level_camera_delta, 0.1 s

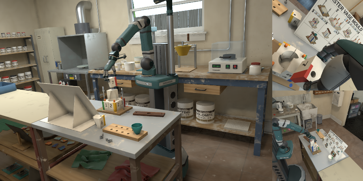R -209 305 1532, 6 99 11, -70 12 -71, 52, tips 15 13 124, 24 80 125, 7 80 125. Base. Camera 1346, -2 26 97, 100 8 0

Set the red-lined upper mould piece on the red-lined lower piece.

R535501461499487500485t502526495i499487498m499487497 B500500500
